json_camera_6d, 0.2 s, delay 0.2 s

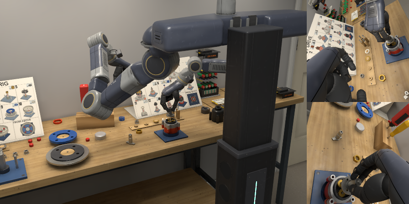R 81 33 1612, 4 94 35, -100 2 5, 8, tips 16 36 124, 23 58 125, 6 59 126, -10 43 56, -21 42 51. L -127 -79 1536, 3 93 36, -73 26 -63, 26, tips 16 -18 107, 16 -76 108, 6 -43 74, -10 -41 66, -21 -39 60. Base. Camera 743, -2 -93 -36
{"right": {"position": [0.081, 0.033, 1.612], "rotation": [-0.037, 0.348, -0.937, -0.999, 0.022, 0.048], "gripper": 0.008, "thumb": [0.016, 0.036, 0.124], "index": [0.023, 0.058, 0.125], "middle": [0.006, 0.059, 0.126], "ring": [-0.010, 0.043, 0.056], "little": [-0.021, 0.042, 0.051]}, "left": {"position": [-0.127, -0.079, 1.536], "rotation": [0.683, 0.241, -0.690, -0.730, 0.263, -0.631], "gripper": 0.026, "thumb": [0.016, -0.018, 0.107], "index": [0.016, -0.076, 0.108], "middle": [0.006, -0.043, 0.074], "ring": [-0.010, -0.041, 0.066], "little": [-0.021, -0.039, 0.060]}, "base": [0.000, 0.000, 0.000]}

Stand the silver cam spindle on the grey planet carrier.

{"right": {"position": [0.082, 0.033, 1.613], "rotation": [-0.037, 0.349, -0.937, -0.999, 0.022, 0.047], "gripper": 0.000, "thumb": [0.016, 0.046, 0.120], "index": [0.022, 0.053, 0.123], "middle": [0.006, 0.053, 0.123], "ring": [-0.010, 0.043, 0.056], "little": [-0.021, 0.042, 0.051]}, "left": {"position": [-0.128, -0.079, 1.536], "rotation": [0.683, 0.241, -0.690, -0.730, 0.262, -0.631], "gripper": 0.026, "thumb": [0.017, -0.019, 0.107], "index": [0.016, -0.076, 0.108], "middle": [0.006, -0.043, 0.074], "ring": [-0.010, -0.041, 0.065], "little": [-0.021, -0.039, 0.060]}, "base": [0.000, 0.000, 0.000]}
